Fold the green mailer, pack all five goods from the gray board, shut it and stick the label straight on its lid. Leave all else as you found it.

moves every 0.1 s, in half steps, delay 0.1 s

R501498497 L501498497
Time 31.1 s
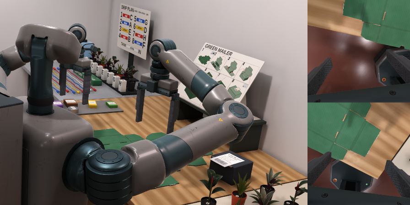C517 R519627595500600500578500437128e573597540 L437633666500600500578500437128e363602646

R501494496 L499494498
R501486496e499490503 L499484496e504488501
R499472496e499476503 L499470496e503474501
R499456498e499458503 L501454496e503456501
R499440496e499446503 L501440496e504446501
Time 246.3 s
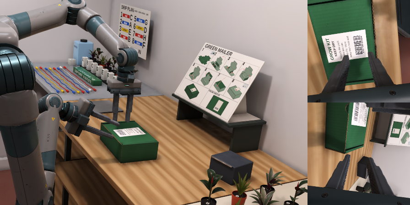C517 R485645622582541540537409518040e433679538 L487649664500600500410500456044e423547706

R499500498 L440456614
L438462614501500502508
L438462616
L440464609e404498543
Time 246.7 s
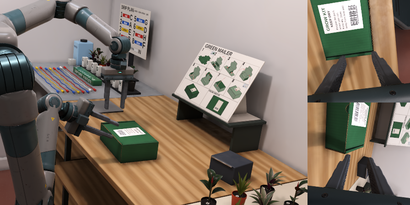C517 R485645622582541540537409518040e433679538 L477642682500600500410500456060e407544715

L456472579e433496527
hold
L490492514
hold
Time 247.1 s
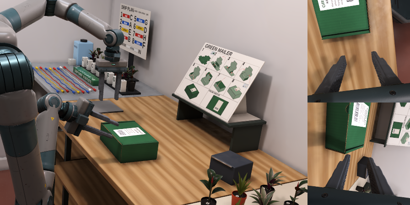C517 R484645623582541540537409518040e433679538 L471638695500600500410500456060e395543720

hold
hold
hold
hold
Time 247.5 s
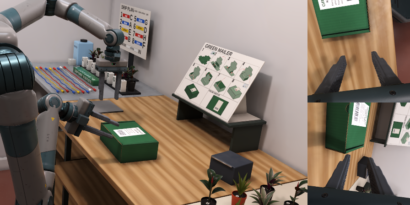C517 R485645622582541540537409518040e433679537 L471638695500600500410500456060e394543720

R499498496
R497498497
hold
R497498497
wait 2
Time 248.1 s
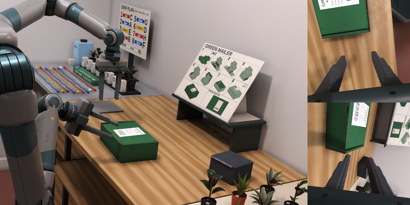C517 R484645622582541540537409518040e433679538 L471638695500600500410500456060e394543720

hold
hold
hold
hold
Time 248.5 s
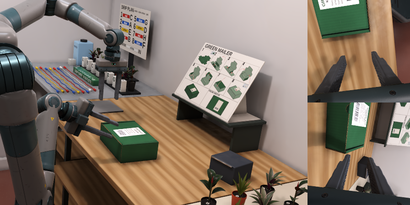C517 R484645622582541540537409518040e433679538 L471638695500600500410500456060e394543720

hold
hold
hold
hold
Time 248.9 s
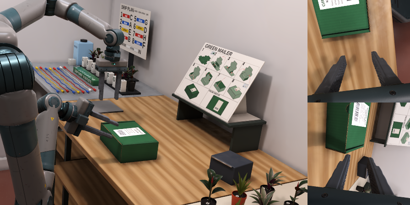C517 R484645622582541540537409518040e433679538 L471638695500600500410500456060e394543720

done
